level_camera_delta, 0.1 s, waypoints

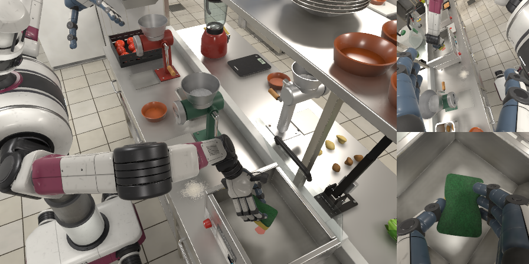R 183 804 433, 54 76 -36, -41 -14 -90, 46, tips 0 -34 146, 23 24 146, 0 30 147, -23 29 147. L -291 405 767, 39 58 -72, -89 43 -14, 126, tips 0 76 145, 23 -74 147, 0 -74 147, -23 -74 147. Camera 1020, 0 73 68, 100 0 0

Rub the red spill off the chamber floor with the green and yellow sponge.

R503503494499502500485t500504500i500499500m500496499r500496500 L500500500
